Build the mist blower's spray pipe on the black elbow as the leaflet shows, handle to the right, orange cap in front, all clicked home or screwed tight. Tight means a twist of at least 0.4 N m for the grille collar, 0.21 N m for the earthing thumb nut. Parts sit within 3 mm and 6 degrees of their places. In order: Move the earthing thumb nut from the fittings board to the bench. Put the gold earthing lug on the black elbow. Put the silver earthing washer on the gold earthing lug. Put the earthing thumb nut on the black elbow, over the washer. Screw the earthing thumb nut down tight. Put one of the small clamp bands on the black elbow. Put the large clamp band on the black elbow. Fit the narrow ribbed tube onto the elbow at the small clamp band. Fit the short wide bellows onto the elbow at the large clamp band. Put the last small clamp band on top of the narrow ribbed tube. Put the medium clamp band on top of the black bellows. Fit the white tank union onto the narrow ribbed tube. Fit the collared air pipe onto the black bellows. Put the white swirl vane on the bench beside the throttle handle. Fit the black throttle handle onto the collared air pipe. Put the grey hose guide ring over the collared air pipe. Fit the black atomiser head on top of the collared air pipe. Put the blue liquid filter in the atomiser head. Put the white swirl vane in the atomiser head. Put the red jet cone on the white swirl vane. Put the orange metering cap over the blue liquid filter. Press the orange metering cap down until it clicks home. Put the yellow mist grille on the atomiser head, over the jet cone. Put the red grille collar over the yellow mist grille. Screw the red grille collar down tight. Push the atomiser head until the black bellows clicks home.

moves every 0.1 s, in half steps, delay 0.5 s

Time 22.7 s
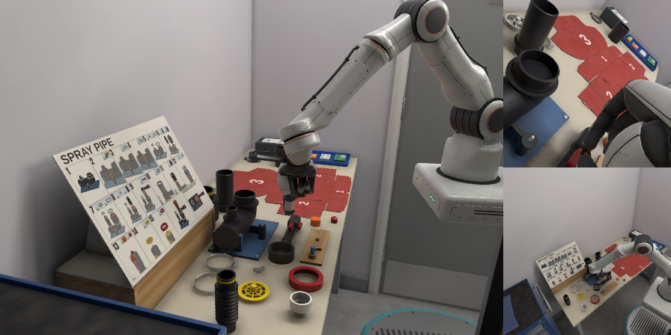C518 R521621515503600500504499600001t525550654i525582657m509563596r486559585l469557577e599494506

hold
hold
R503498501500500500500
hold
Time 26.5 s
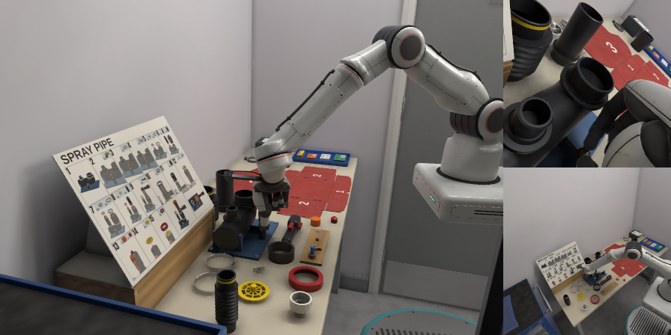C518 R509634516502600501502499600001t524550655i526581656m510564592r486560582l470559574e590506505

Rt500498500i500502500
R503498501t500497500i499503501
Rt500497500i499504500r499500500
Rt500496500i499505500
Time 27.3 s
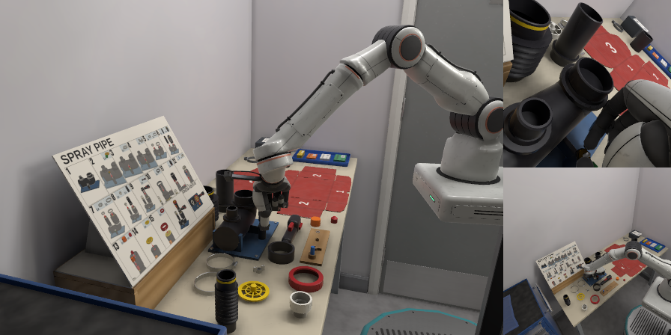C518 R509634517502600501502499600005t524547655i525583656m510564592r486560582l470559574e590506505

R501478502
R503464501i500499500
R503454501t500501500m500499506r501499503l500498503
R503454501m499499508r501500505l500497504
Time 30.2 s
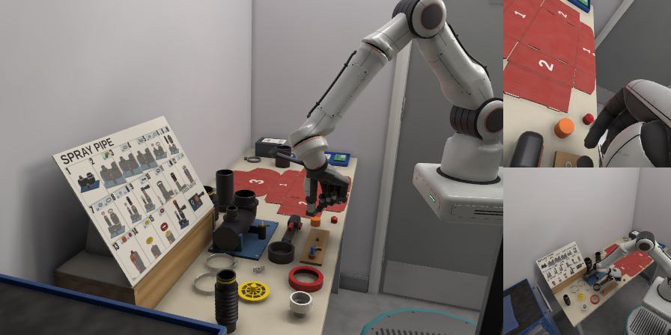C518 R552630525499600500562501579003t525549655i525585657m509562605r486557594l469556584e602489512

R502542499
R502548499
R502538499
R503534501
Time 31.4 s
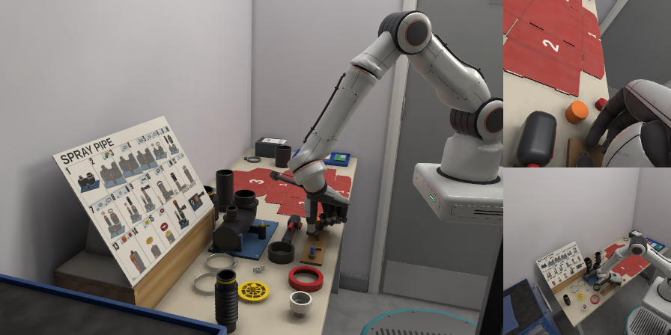C518 R552645525500600501563499578003t525549654i526584656m509562605r486557594l469556584e594498509

R502500499t501499500i500500501
Rt501501498i501498499m500500498r500500497l501500498
Rt501502498m500499495r500500496l501501496
Rt500503498i500497499r500500496
Rt500503499m500500495r500500496l501501496
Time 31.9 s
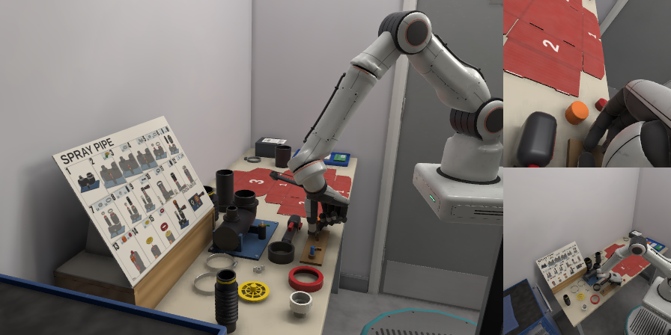C518 R552645525500600501563499578000t524554655i526581656m509561605r486557594l469556584e594498510

Rm500500495r500500496l501501497
Rr500501496l500501497
Rm500500496r500501496l500501497
hold
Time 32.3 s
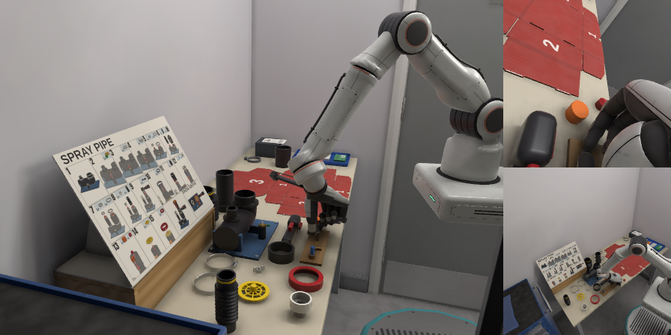C518 R552645525500600501562499578000t525554654i527580655m509561601r486557591l470556581e594498510

Rm500501497r499501497l500501497
R503494501
R503488501m500502498r499502498
R503480501i500498499
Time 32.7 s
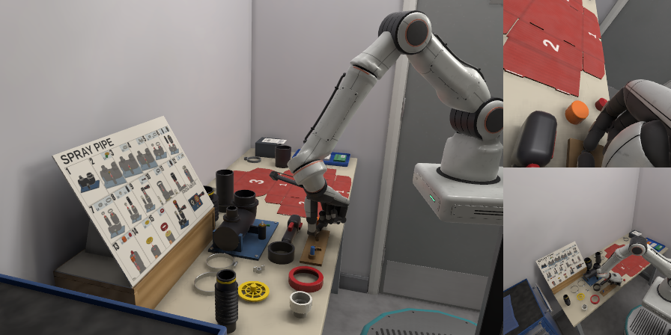C518 R552645525500600501562499578000t525554654i526580656m509561596r486558586l470558577e594498510

R503476501t499502499i500499499m500501501r500501500l501499501
R501472502m500500503r500500502l501499502
R501468502t500501500m500499503r500499503l501499503
R501474502m500499503
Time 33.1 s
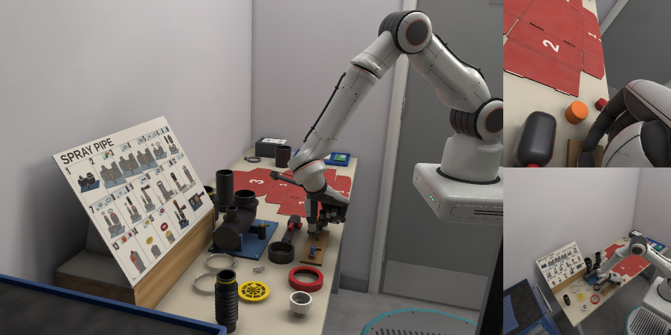C518 R552644525500600501562499578000t525554654i526580656m509562592r486559582l469559574e595497510

R503490501
Rr500500501
hold
R500496500
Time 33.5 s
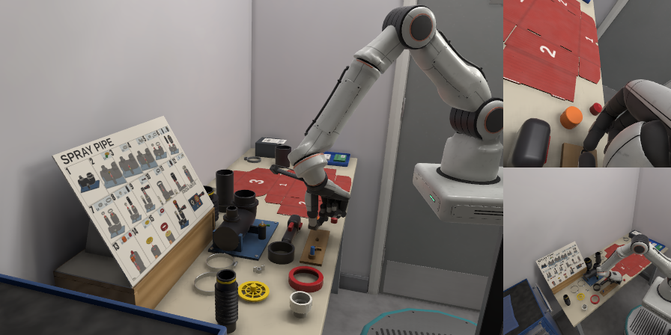C518 R552639525500600500562500578000t524554654i526580656m509563594r486560583l469558575e597494510

R496484499
R484466497498498501500
R464450494500494500500
R443442489500490500500
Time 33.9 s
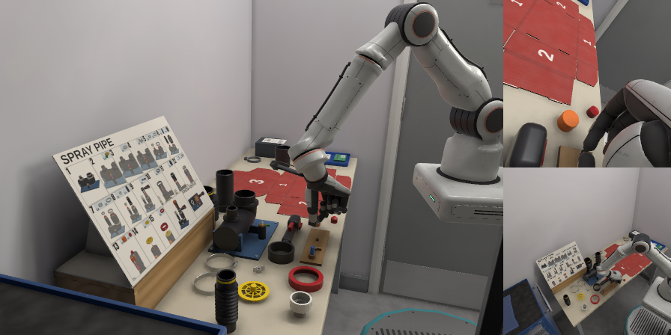C518 R552637525500600500562499578000t524554654i526580656m509562596r486559585l470558577e598493511

R421450482500490500500
R404464477500488500500i500498500
R391480476500488500500t500502499
R389494477501488502500m500500499r500500499
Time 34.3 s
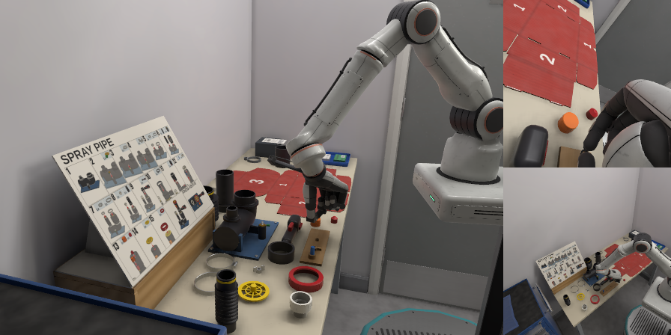C518 R549632524500600500562500579000t524554654i526580656m509562596r486559586l470558577e600491511

R401508479501488502500t501503499i501497499m500501498r500500498l500500499
R415514482501490502500m500501497r500501497l500501498
R447526489l500501498
R477534496499496504500t500504498i500496498m500500498r500501498
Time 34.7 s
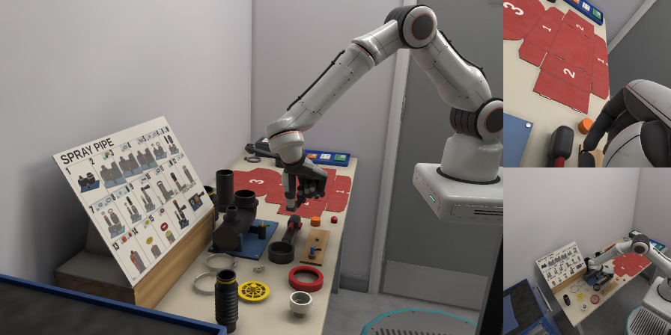C518 R531622520501600500555500584000t524554654i526580656m509562596r486559586l470558577e597494510

R496526499l501500499
hold
R503500501t501503499i501497499
Rt501502499i501498499m500500501l500500501
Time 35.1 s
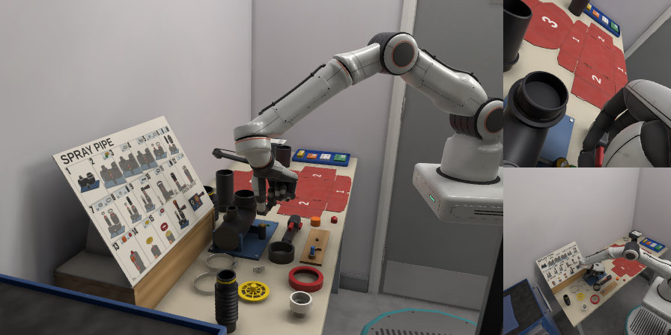C518 R510624516502600501549498587000t525554655i526580657m510563593r486560583l469558576e587510507

Rm500500503r500499502l500499502
R500500500
R497504499498500501500i500498499m499500503r500499502l501499502
R500506500
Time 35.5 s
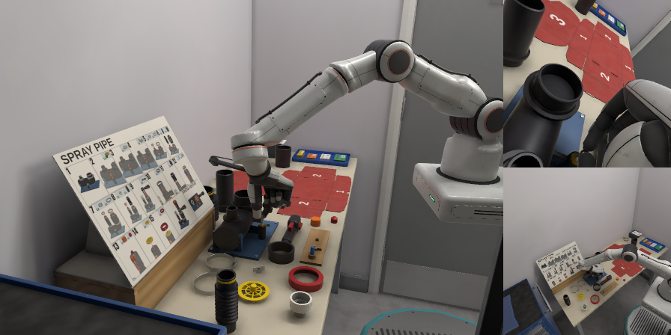C518 R509629516500600501548499588000t524554655i526580657m510563592r486560582l469558574e585514506

R503504503
R505504502
R505502502
R505504502
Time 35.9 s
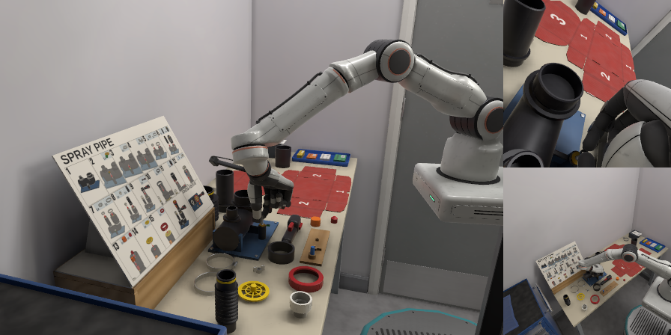C518 R509629515500600501548499588000t525554655i527580657m510563595r486559584l469557576e585514506

R503506503
hold
hold
R503498501
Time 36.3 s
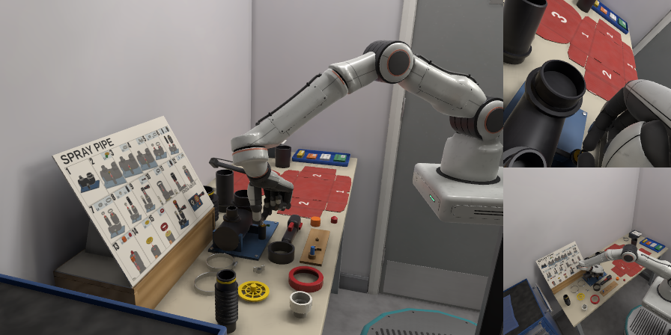C518 R509631515500600500548500588000t525554655i526580657m509563596r486559585l470557577e584515506

hold
hold
R501502502
R501508502
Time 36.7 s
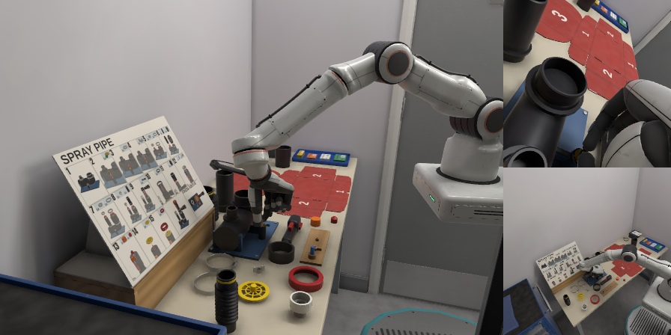C518 R509632515500600500548500588000t525554655i526580657m509563596r486559585l470557577e584515506

hold
R503502501
hold
hold
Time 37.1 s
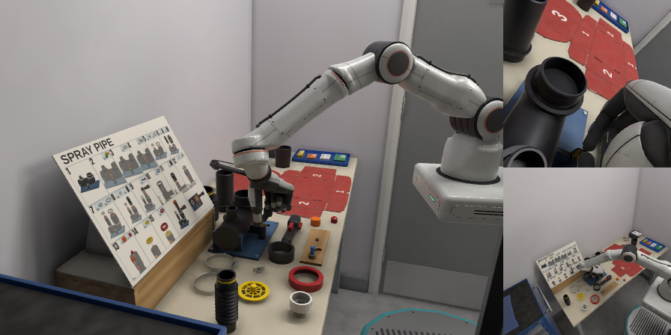C518 R509632515500600500548500588000t525554655i526580657m509563596r486559585l470557577e584515506

Rt500502500r500500501
Rt500501500i500499500
Rt500499500i500501500r500500499
Rr500500499
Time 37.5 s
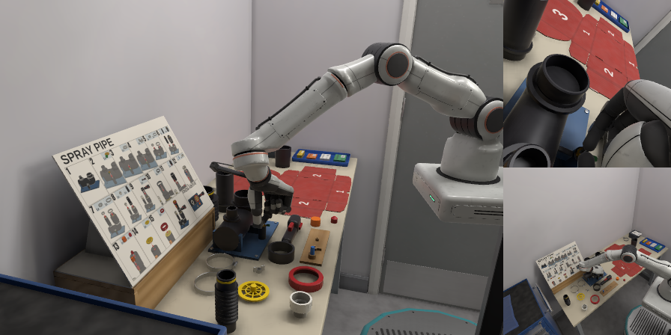C518 R509633515500600500548500588000t525554654i526580657m509563596r486559585l470557577e584516506

Rt500498500i500502500
Rt500497500i499503500
Rt500496500i499504500
Rm500500503r500499503l500499502
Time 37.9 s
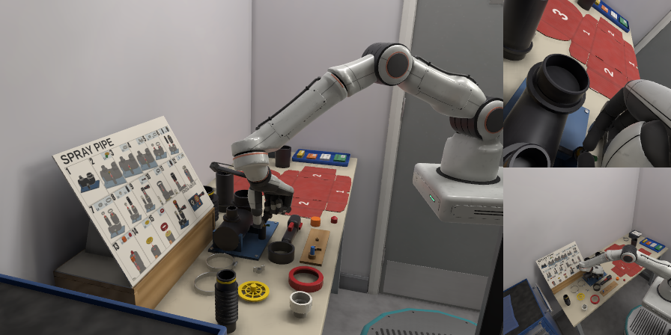C518 R509633515500600500548500588000t525554655i526580657m509563596r486559586l470557577e584516506

Rt500498500m500498505
Rm500499507l500500502
R503496501t500499500m500499505r499500503l500500502
R503478501l501500502
R501456502m500501503r500500503l501500502
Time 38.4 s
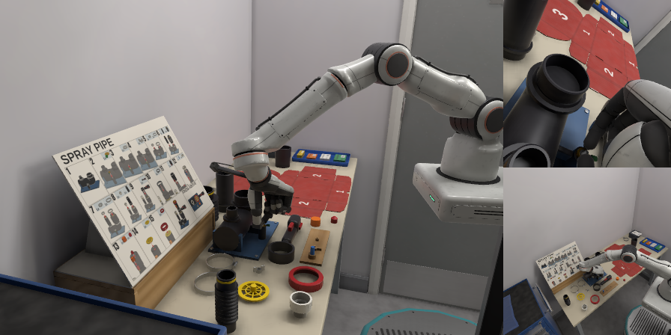C518 R509633515500600500548500588001t524551655i526583657m509563596r486559585l470557577e584516506

R501446502m500501502r500500503l501500502
R503450501r500500503l500500503
R503470501
R503486501r500499502l500499502
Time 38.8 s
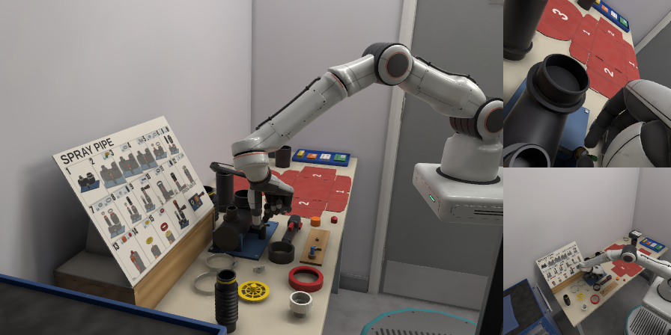C518 R509633515500600500548500588003t524549655i525585657m509561603r486558588l469556580e584516506

hold
hold
R502494487502492499500t500499500i500500499l501500500
R500490466504480499500
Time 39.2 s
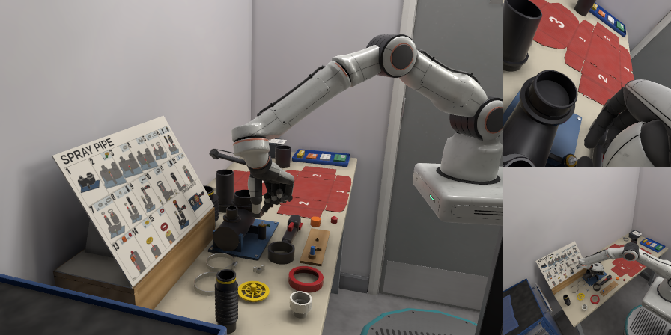C518 R509624515500600500548500588004t524548655i525585657m509561605r486558592l470556583e586511506

R500498436506464500500
R500514413508448499500
R500524394510438498500
R500524389511436500500
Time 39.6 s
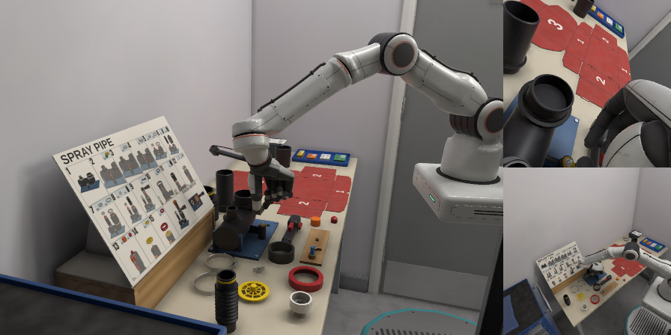C518 R509622515500600500547500588004t524548655i525585657m509561605r486557594l469555585e587510506

R501522393509438501500
R502522406507446502500
R501528440505464502500
R500532472501482502500
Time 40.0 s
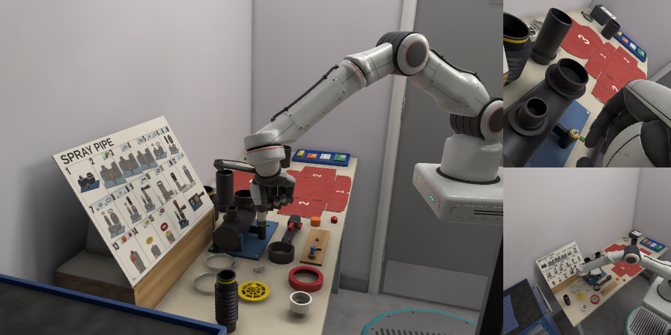C518 R508623499501600506517494598005t524548655i525585656m509562605r486557594l470555585e590509498

R502520493
R502506499
R503496501498500501500
hold
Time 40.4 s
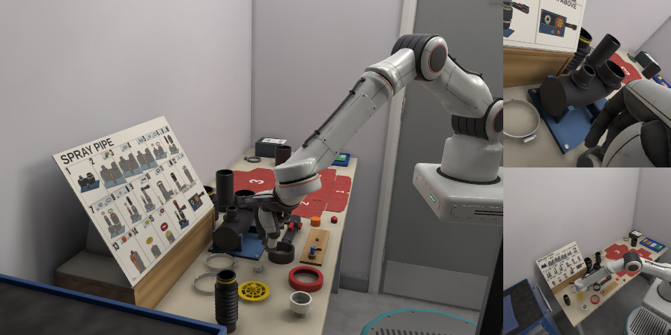C518 R508629478497599513475487596005t524548655i525585656m509562605r486557594l470555585e595511485

R501500502
R503516501500496500500
R503532501500494500500
R503542501500494500500
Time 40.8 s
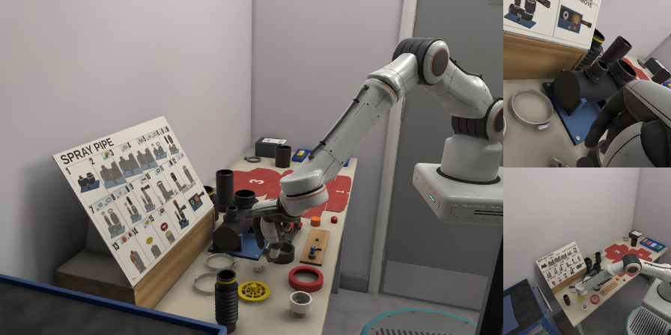C518 R508633476496599513471487595005t524548655i525585656m509562605r486557594l470555585e596513483

R503544501499494503500
R503540501
R503530501
R503516501500500500500
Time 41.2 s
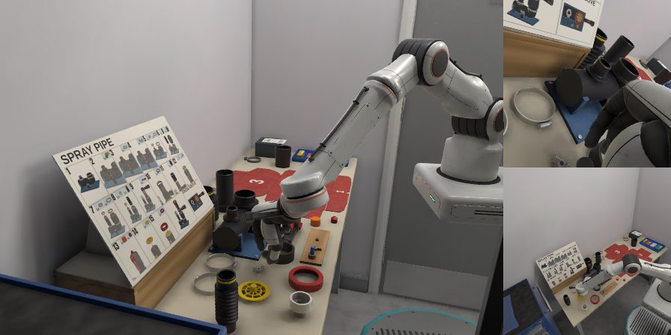C518 R508635476497599513469487594005t524548655i525585656m509562605r486557594l470555585e595513483

hold
hold
hold
Rt500505500i500496500
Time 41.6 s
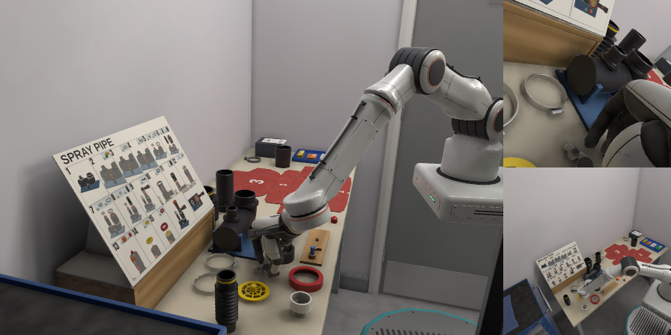C518 R508645476495599512466487593005t524548655i525585656m509562605r486557594l470555585e594518482

hold
Rt500505500i500496500
Rt500503500i500495500
Rt500503500
Rt500503500i501495500
Rt500503500i501495500
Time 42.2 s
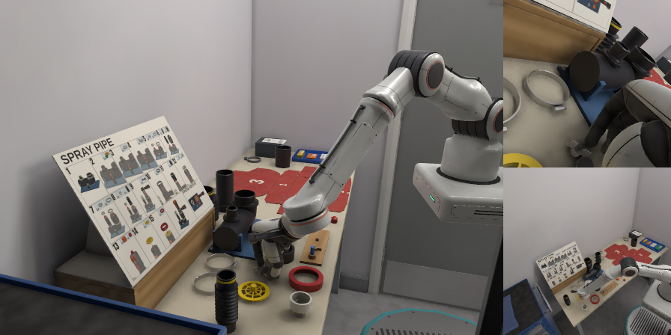C518 R508646476495599513466487593001t524550655i525584656m509562605r486557594l470555585e593520481

Rt500504500i501495500
Rt500501499i500499499r500500499
Rt501504497i501496497m500500498r500501497l500501497
Rt501507496i501493495m500500495r500500496l501500496
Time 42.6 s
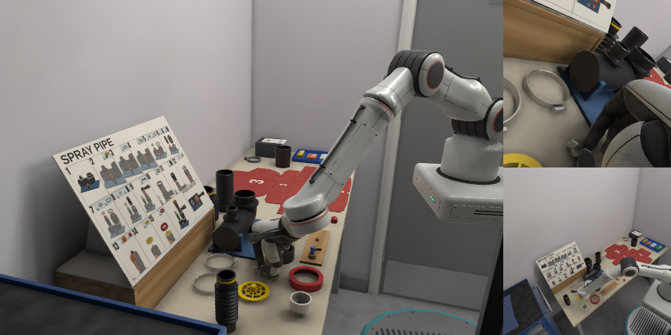C518 R508646476495599513466487593000t524554655i526580657m509561605r486557594l470555585e593520481

Rt501508496i501492496r500500496l501501496
Rm500500495r500500496l501501496
R503494501m500500496r500500496l501501496
R503488501m500500496r500501496
